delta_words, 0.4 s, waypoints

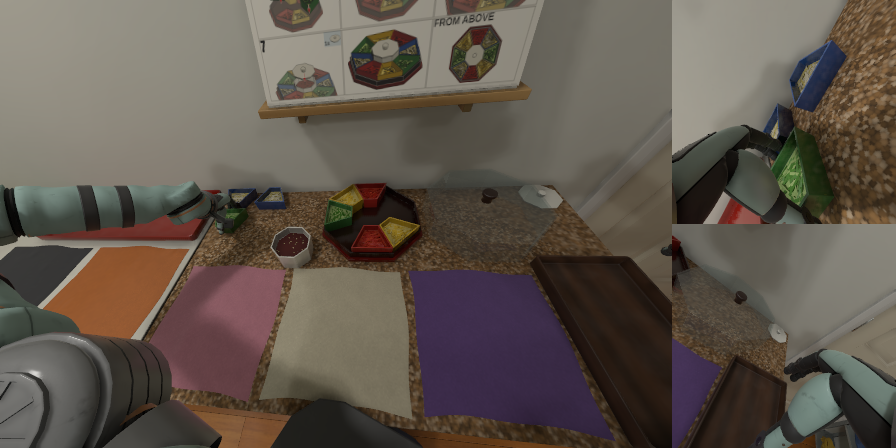R 399 289 124, 0 100 0, 42 0 91, 81, tips 13 -10 103, 18 89 104, 3 89 105. L -360 434 440, -27 96 10, -7 8 -99, 78, tips 12 6 104, 18 -85 105, 3 -84 105. Base. Head 26 36. Camera 1265, -8 74 66, 99 11 0

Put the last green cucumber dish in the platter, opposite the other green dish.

R right 1 tipaway 0 L left 1 down 1 close 11t500494500i500505500m500506500
